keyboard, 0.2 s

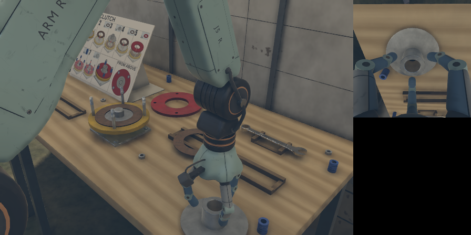R 78 490 518, 1 100 -1, -24 1 97, 70, tips 0 -43 147, 38 21 147, -37 22 146. Base. Camera 544, 0 48 88, 100 0 0

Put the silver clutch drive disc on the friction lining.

> f13 x12 thumb 0 4 0 index -4 -2 0 middle 4 -3 0
